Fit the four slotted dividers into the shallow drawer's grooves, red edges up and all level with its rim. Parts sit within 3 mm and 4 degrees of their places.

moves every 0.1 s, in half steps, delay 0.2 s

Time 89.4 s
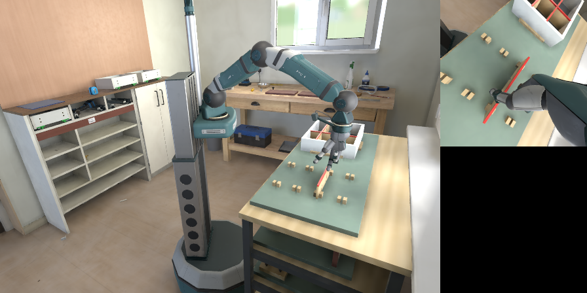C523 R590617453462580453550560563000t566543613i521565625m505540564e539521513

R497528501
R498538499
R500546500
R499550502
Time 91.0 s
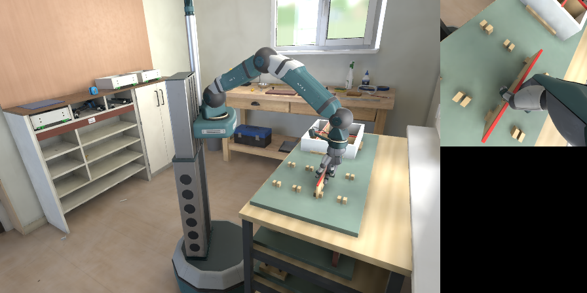C523 R588632454462580453550560563000t553561609i521565625m505540564e541527511

Rt490511482i501499500
Rt491510482i502497501
Rt492509483i503495500
Rt493509488i503493500
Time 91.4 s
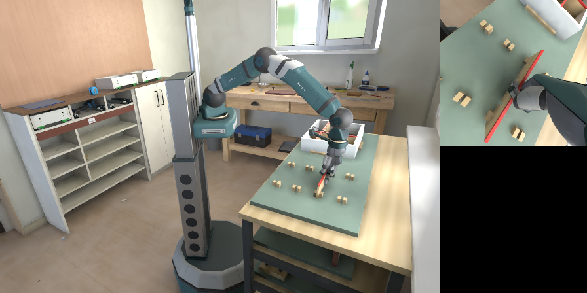C523 R588631454462580453550560562000t541579590i520567625m505540564e541527511

Rt492509488i503490498
Ri503489497
hold
R500498500
R500486500
R500470500
R498442499t495504494i500501500
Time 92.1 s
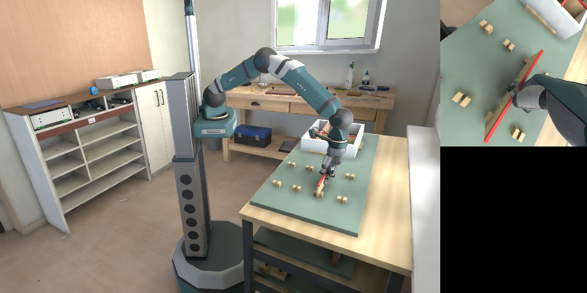C523 R588631454462580453550560562000t540580590i521564625m505540564e541527511

R499420502t495503496
R501408503t496502497
R506410508500502500500t496501498i502496500
R520432523500510500500t496500499i503494500
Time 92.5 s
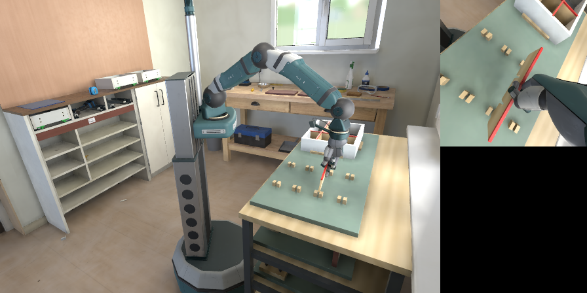C523 R588621454462580453550560562000t540580590i520567625m505540564e539521513

R537458543500520500500t497500499i504493500
R558484570502530501500
R571494594502540501500
R578500612500546500500
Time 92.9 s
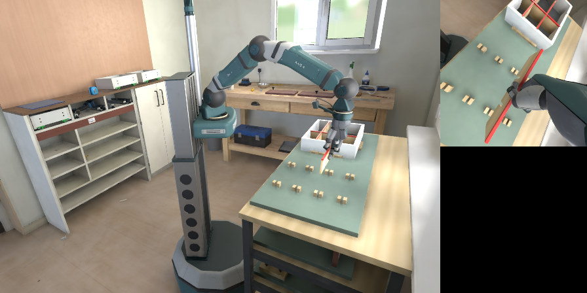C523 R592606459460580456554560559000t541578591i521563626m505540564e538516518

R579500623500548500500
R577502629499550502500
R574502632501550503500
R568502637499550502500
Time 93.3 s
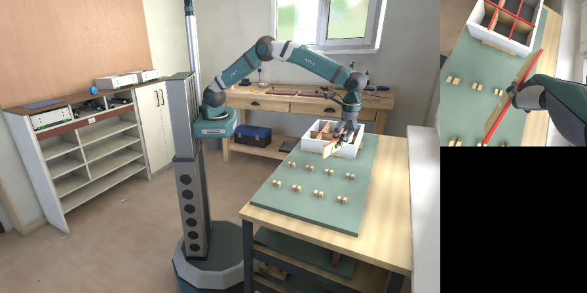C523 R607606482448580470569560539000t542577591i522563626m505540564e545517526

R563500639500550500500
R556500643500550500500
R551500644500550500500
R546500647498550499500
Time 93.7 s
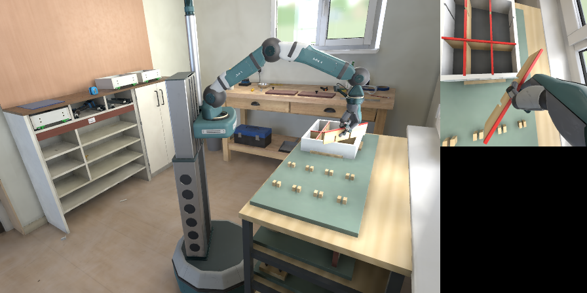C523 R622606511439579491578561513000t542577591i522563626m505540564e552520537

R542500647497550501500
R536500647499550502500
R529500647497550501500
R522500643498550499500
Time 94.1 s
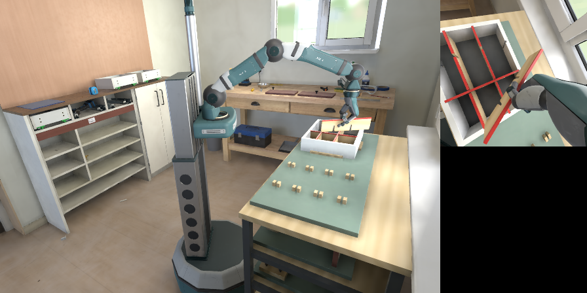C523 R632606542439579512577562484000t542577591i522563626m505540564e557521550

R515498633498546499500
R509500605498538499500
R505504577498528499500
R503508543500516500500
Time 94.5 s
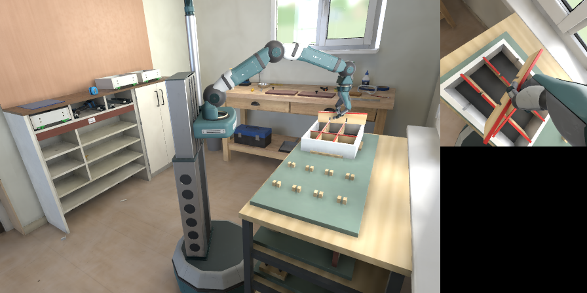C523 R638606573446578531566562458000t542577591i522563626m505540564e559523563

R502512520500506500500
R501512504
R500508500
hold
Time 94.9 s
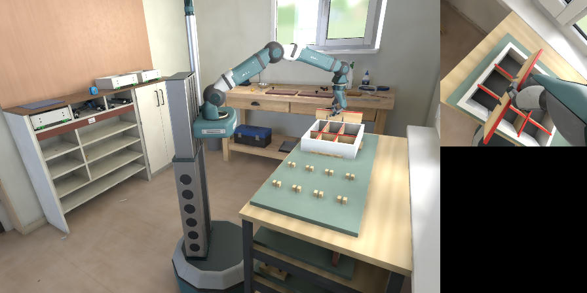C523 R639607585451578538560562449000t542577591i522563626m505540564e559524568

R501502498
hold
hold
hold
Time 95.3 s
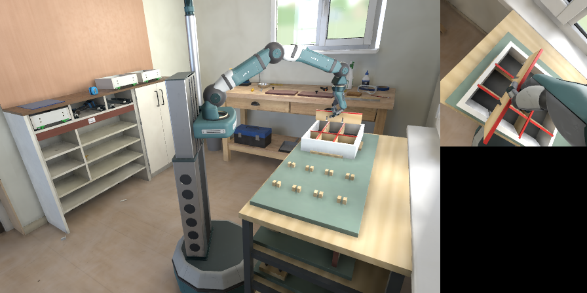C523 R639609585451579538560562449000t542577591i522563626m505540564e560525568

R499506496500504500500
R500516494
R500522494499504502500
R501522498
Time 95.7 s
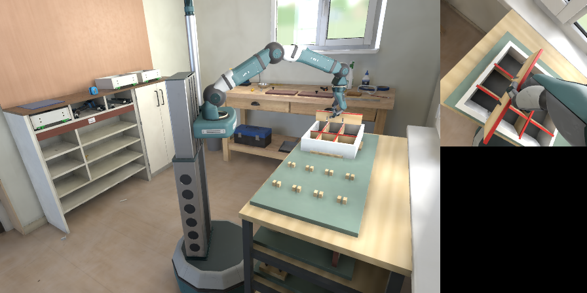C523 R639610584452579539559562448000t542577591i522563626m505540564e560525568

R500518500500500500500
R500516500
R500516500
R501516498
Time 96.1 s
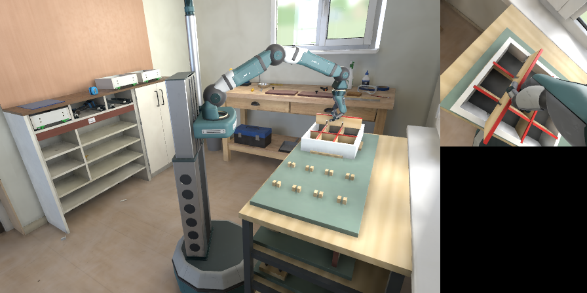C523 R639614584451578539558562448000t542577591i522563626m505540564e561527568

R500512500
R500508500
hold
hold
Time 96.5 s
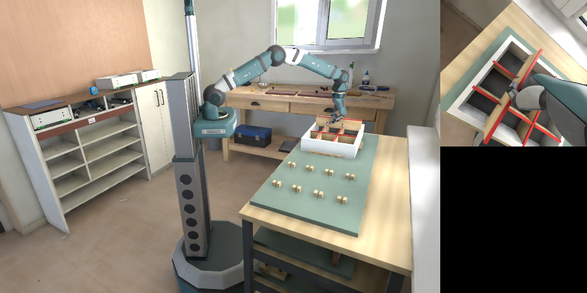C523 R639617584451578539559562448000t542577591i522563626m505540564e562528568

hold
R500510500
R500522500
R501532503
R501536503
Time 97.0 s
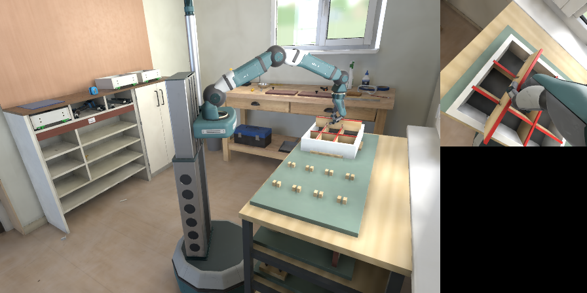C523 R639619584451578539559562448000t542577591i522563626m505540564e562529568

R499536502
R500534500
R500526500
R500520500
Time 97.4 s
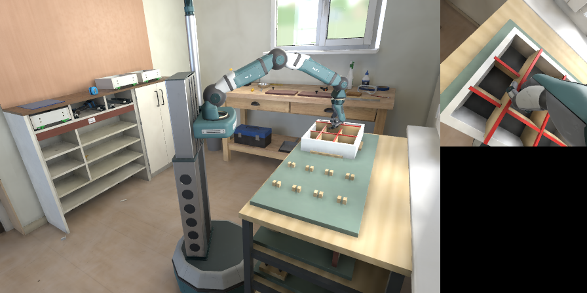C523 R639626584451578539558562448000t542577591i522563626m505540564e564532568

hold
hold
R500500500
hold
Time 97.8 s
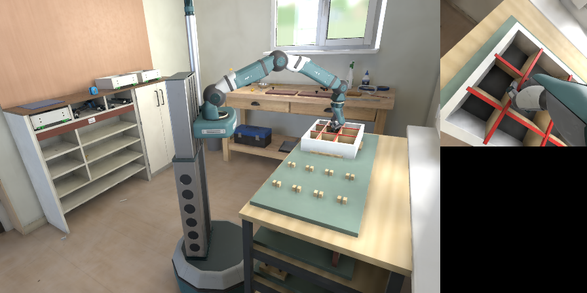C523 R639629584451578539559562448000t542577591i522563626m505540564e565534568

Rt501500502i500499500
Rt518475518i500500501
Rt518469520i500501500
Rt519467517
Rt521472504i500500499
Rt517490497i501501499
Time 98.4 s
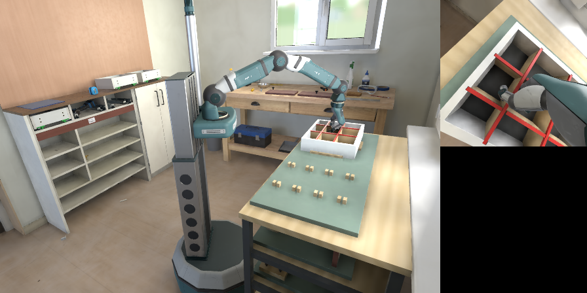C523 R639629584451578539558562448000t557555608i522563626m505540564e565534568

Rt510500495i501500499
Rt503506497
Rt499505499
Ri500501502
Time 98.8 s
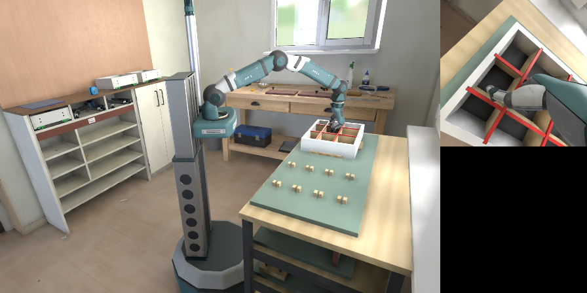C523 R639629584451578539558562448000t575540608i522563625m505540564e565534568

Ri500500502
Ri499499502
Ri499499501
R499498502i499499499
R500490500i500501499
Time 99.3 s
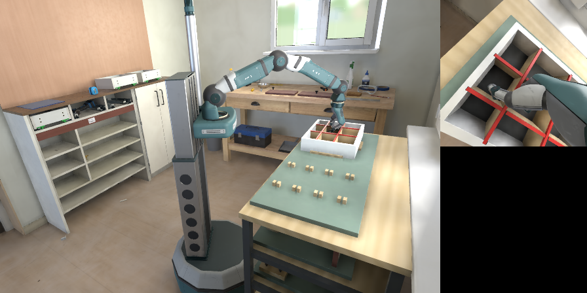C523 R639629584452578539558562448000t574544607i522563627m505540564e565534568

R500476500i501506499
R500452500i502507499
R498432499i503504499
R490414499i502498499
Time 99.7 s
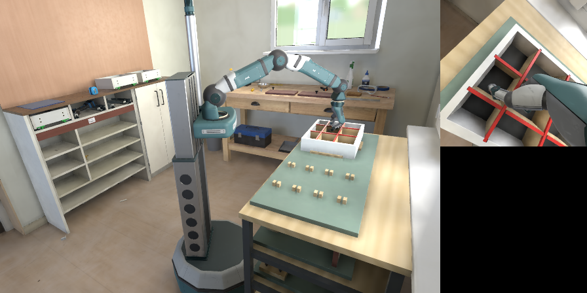C523 R639627584451578539559562448000t574544607i521564626m505540564e564533568

R478408497i501493499
R458406495501500498500t496499503i498495500
R437406493t495499504i498498500
R427410492501500496500t494499504i498501500
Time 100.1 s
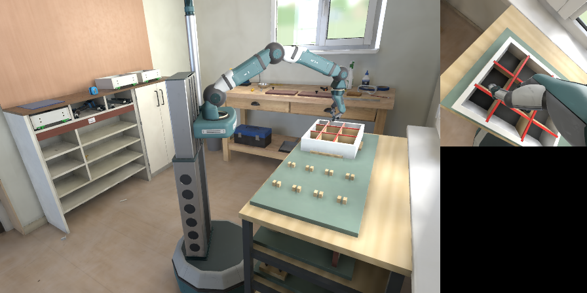C523 R637611584452579539559562448000t574544607i524566625m505540564e559523568

R429422492t496500503
R447444494501500498500t497500502i499501500
R468464496
R485484500
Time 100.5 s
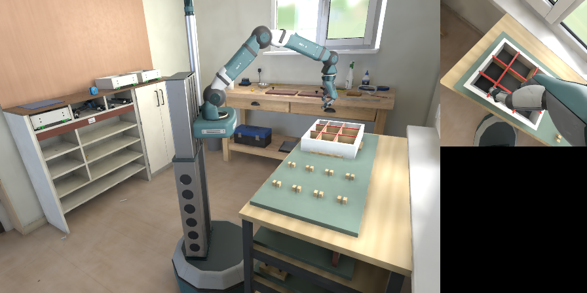C523 R623593583454580539561560448000t568543612i522564625m505540564e544505566

hold
R500500500
hold
hold
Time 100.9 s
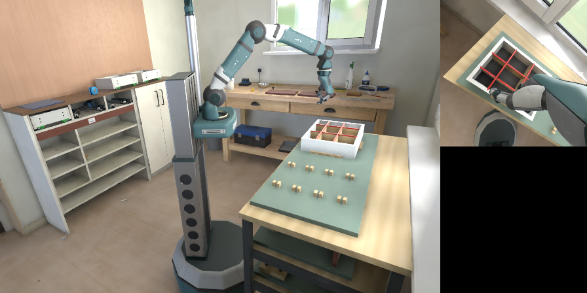C523 R619588582455580539561560448000t566543613i521564625m505540564e538501566

hold
hold
hold
hold
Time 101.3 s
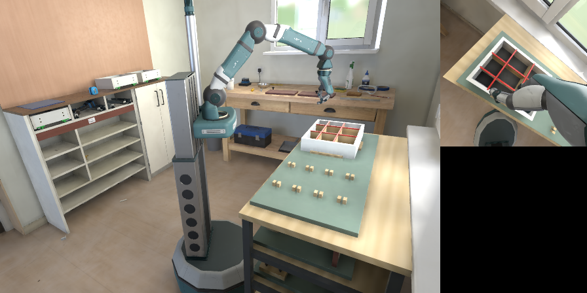C523 R619588582454580539561560448000t566543613i521564625m505540564e539501566

hold
hold
hold
hold
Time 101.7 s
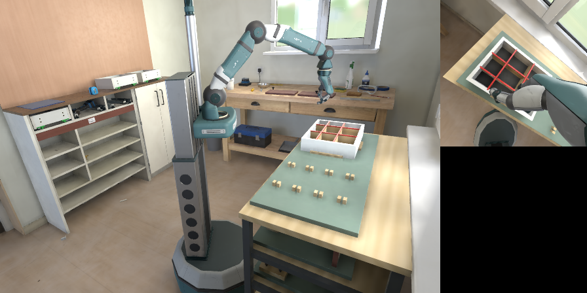C523 R619588582454580539561560448000t566543613i521564625m505540564e539501566

done
